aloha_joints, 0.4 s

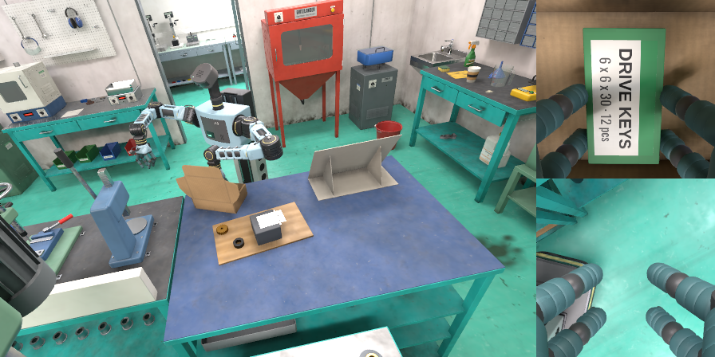R joints 128 81 -122 123 -87 83 -65, 422 -321 121, 17 4 -98, 26 -97 0, 30, tips 18 -23 131, 19 22 131, -19 23 131, -19 -23 131. L joints 96 64 -101 138 -103 84 1, 364 199 57, 16 5 -99, 28 -96 0, 46, tips 18 30 131, 19 -32 131, -19 -33 131, -19 30 131. Torso joints 671. Base. Camera 1082 1155 936, -62 -52 -58, -57 81 -13
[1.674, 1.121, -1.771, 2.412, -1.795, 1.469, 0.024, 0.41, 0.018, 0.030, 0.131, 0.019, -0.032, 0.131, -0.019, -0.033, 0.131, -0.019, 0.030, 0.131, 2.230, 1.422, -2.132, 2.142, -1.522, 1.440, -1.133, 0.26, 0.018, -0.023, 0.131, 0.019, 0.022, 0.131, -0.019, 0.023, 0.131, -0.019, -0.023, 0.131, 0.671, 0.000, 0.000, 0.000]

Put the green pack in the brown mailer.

[1.591, 1.110, -1.832, 2.394, -1.923, 1.403, 0.044, 0.28, 0.018, 0.025, 0.130, 0.019, -0.025, 0.130, -0.018, -0.028, 0.130, -0.018, 0.027, 0.130, 2.230, 1.422, -2.132, 2.142, -1.522, 1.440, -1.133, 0.26, 0.018, -0.023, 0.130, 0.019, 0.022, 0.131, -0.019, 0.023, 0.131, -0.019, -0.022, 0.131, 0.671, 0.000, 0.000, 0.000]
